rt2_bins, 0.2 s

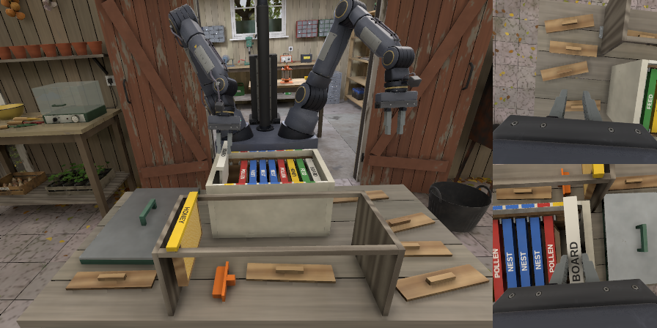R 377 -155 280, 34 -6 -94, 0 -100 7, 24. L 406 409 342, 26 0 -97, 0 -100 0, 27. Base. Camera 1251 -23 639, -90 -6 -43, -4 100 -5

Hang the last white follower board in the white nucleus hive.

0 127 127 100 122 128 128 255 128 128 128 128 128 128 192 128 128 128
